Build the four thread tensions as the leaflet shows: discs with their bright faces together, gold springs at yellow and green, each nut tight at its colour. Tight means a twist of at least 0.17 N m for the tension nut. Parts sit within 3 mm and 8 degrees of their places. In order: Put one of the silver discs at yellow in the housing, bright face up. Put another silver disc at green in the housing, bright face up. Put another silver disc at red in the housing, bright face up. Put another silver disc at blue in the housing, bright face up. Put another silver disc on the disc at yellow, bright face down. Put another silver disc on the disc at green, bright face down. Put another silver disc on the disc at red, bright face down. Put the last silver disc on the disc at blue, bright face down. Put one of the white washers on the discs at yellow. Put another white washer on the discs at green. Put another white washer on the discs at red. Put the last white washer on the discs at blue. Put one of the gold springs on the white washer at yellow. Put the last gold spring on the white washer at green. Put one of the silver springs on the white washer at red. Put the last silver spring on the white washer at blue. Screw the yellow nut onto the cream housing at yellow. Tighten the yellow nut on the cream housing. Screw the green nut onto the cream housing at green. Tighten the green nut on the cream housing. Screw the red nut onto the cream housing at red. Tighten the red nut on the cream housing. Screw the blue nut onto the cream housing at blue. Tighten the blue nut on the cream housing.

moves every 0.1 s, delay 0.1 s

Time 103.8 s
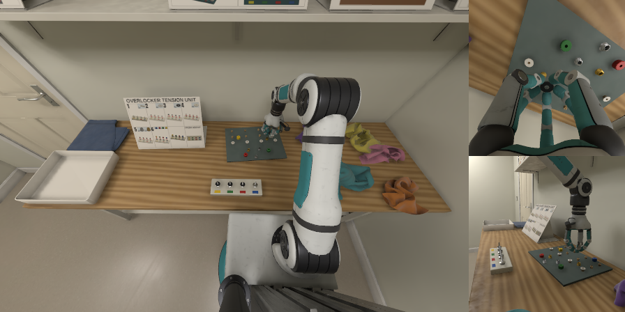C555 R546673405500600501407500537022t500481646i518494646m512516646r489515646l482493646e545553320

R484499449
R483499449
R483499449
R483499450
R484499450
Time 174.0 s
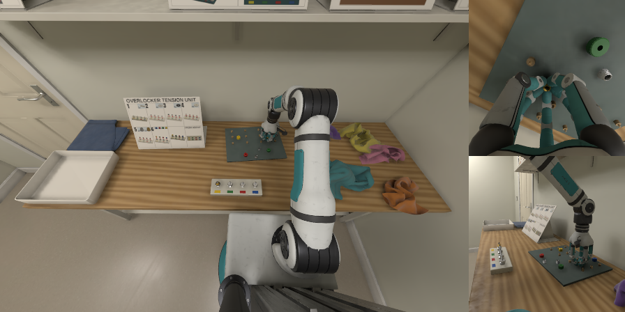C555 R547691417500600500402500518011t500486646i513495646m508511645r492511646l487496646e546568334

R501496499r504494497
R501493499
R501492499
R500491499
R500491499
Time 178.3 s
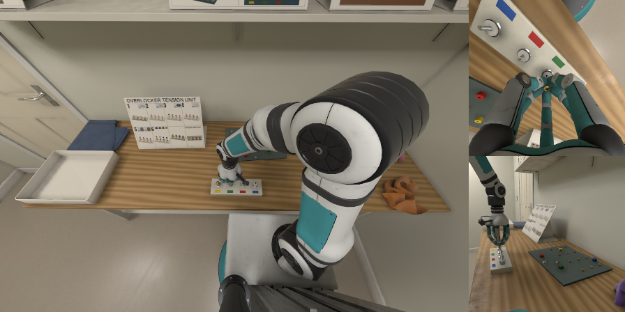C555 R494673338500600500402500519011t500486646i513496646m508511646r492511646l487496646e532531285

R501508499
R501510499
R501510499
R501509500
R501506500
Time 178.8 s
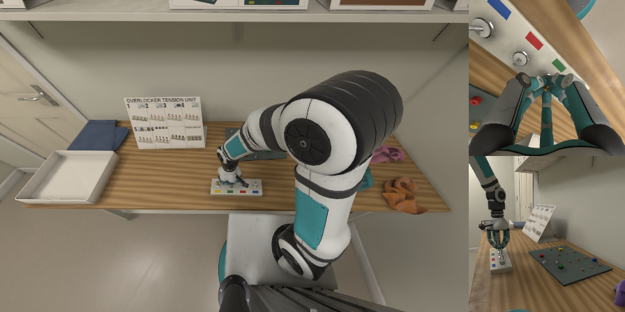C556 R494678338500600500402500519011t500486646i513496646m508511646r492511646l487496646e529533289

Rt500502499i494502497m497496498r504495497l504502498
R501500499t500501499i498501499m499499499r501498499l501501499
Rt500499500i501500500m500501500r500501500l499500500
Rr500501500
Rt500499500i501500500m501501500r500501500l499500500
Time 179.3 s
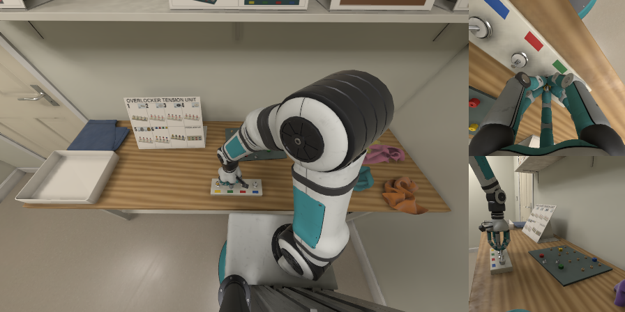C556 R494679338500600500402500519014t500485646i514495647m509512646r491512647l486495646e528533290

Rt500499500i501500500r499501500
Rt500497500i503499500m502502500r498502500l497499500
Rt500494500i506498500m504505500r496505500l494498500
Rt500494500i506498500r497505500
hold
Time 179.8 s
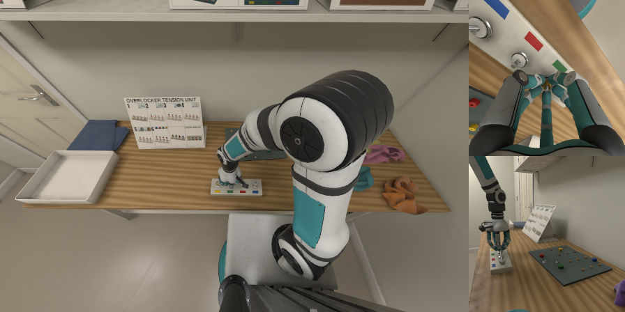C556 R494679338500600500402500519024t500480646i519494646m512516646r488516646l481494646e528533290

hold
Rl498499500
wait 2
R501495499
R501490499
R501484500m500501501l500500501
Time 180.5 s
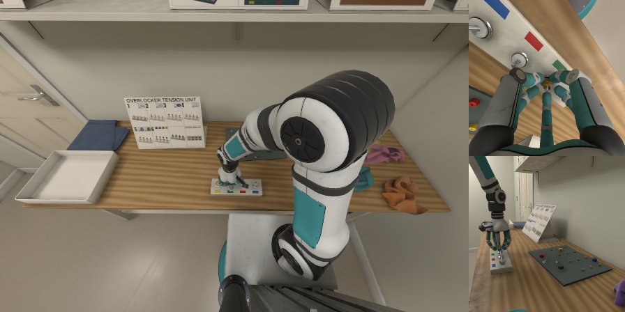C555 R490681335500600500402500518028t500478646i521493647m513518646r487517646l478493646e526535286

R502480501
R508482508
R515488516
R522493526
R527497534
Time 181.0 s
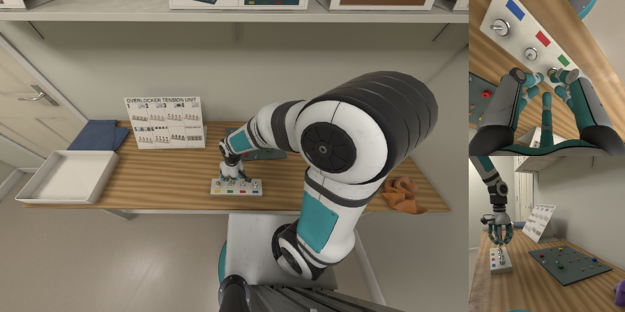C555 R499670343500600500402500519028t500478646i521493647m513519647r487518646l478493647e534531286

R531499538
R533499540
R534499541
R535500540
R534500539
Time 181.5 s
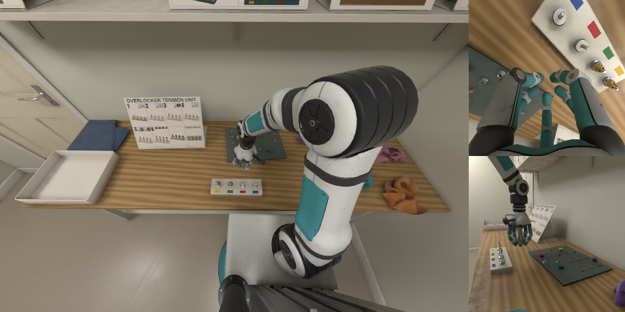C555 R512673362499600500402499518028t500478646i521493647m513519647r487518646l478493647e534538296

R532500537
R527501532
R521502525
R514503517
R510504510
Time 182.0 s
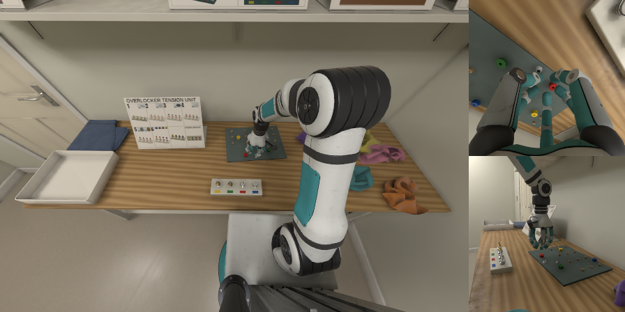C555 R526674380500600500402500518028t500478646i521493647m513519647r487518646l478493647e537542306

R505504504
R502502501
hold
hold
hold
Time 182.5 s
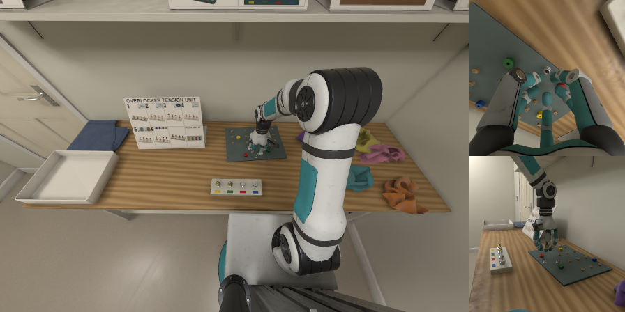C555 R527675382500600500402500518028t500478646i521493647m513519647r487518646l478493647e538543308

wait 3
R501503499
R501508499
R501515499
R501521499
R501523499
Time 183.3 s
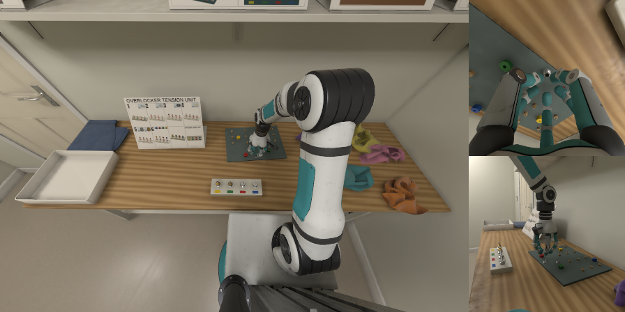C555 R528682382500600500402500518028t500478646i521493647m513519647r487518646l478493647e537546312

R501522499
R501517498
R501512499
R501506499
R501502499
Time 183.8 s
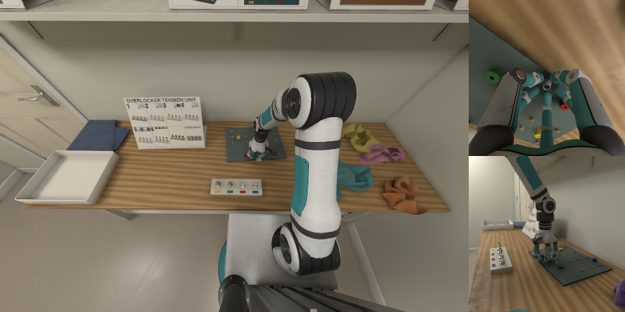C555 R528691382500600500402500518028t500478646i521493647m513519647r487518646l478493647e537550317

hold
hold
Rt500501501i499501500m499498500r501499500l502501500
Rt500504501i495502500m497495500r503496500l506502500
hold
Rt500506500i495501500m497495500r503496500l506502500
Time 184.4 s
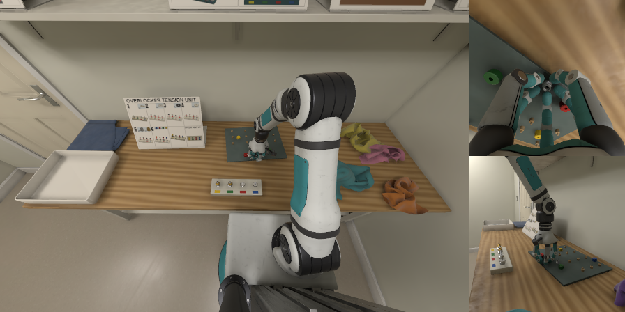C555 R528691382500600500402500518020t500481647i517495647m511515647r490514647l483494647e537550317

Rt500506500i495502500m497495500r503496500l505502500
Rt500503499i497501499m498497498r502497499l504501498
Rt500506497i492503496m494492495r505493496l509503495
Rt500506496i492503495r505493495l509503495
Rt500505497i493502496r504494496
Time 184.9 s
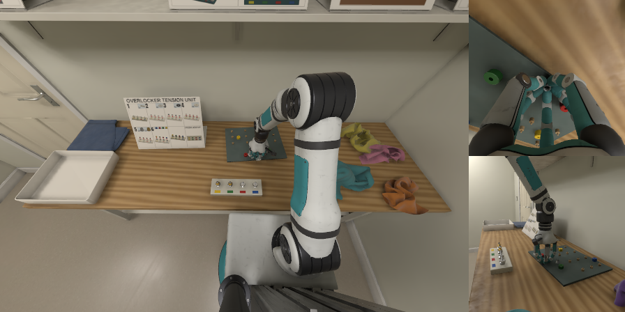C555 R528691382500600500402500518011t500486646i513496646m508511646r492511646l487496646e537550317

R501498499
R501496499
R501494499
R500492500
R500491500
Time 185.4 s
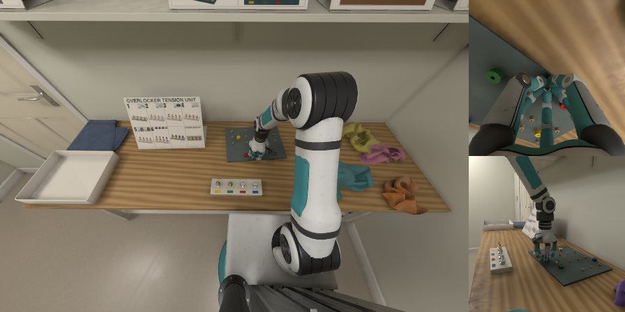C555 R528689382500600500402500518011t500486646i513496646m508511646r492511646l487496646e537549315

R501491499
hold
R501498499
hold
hold
R501494499
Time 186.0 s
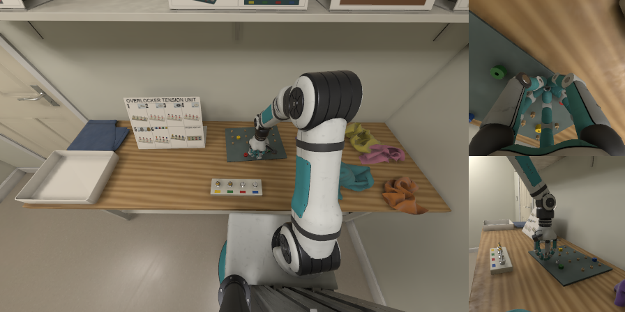C555 R528687382500600500402500518011t500486646i513496646m508511646r492511646l487496646e537548314

R501488499
R500480496
R498473493
R494472484
R489477475
